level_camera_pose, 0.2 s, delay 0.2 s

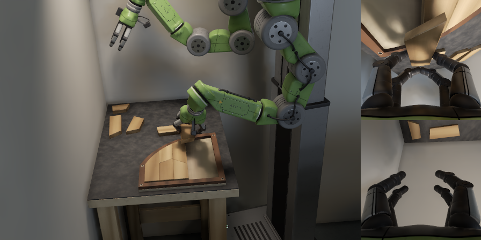R -296 581 1725, -52 85 -3, 4 0 -100, 60, tips 18 -38 147, 18 38 147, -18 38 147, -18 -38 147. L -25 831 1434, -21 80 56, -97 -22 -5, 42, tips 18 28 146, 18 -30 147, -18 -6 140, -18 4 139. Base. Camera 910, -3 49 87, 100 6 0
R426645681448585497504500400060t500500500i500500500m500500500r500500500 L494708608479580556403478495042t500500500i500500500m500500500r500500500 B500500500

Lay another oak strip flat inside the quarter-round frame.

R426645681448585497504500400061 L499711600478580555403476495027t500468487i501546478m500516491r500483490
